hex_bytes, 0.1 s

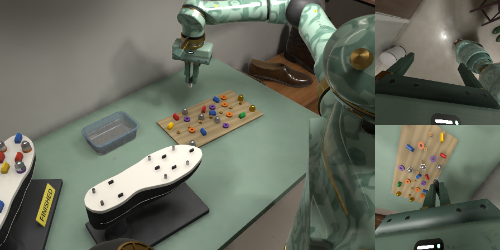R 26 657 973, 0 100 1, -97 -1 24, 11. L 43 487 -127, 0 100 0, 23 0 97, 110. Base. Camera 787, 1 66 75, 100 -2 0

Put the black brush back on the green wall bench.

6D67F985B806808890FFF800800800800800800000800800800
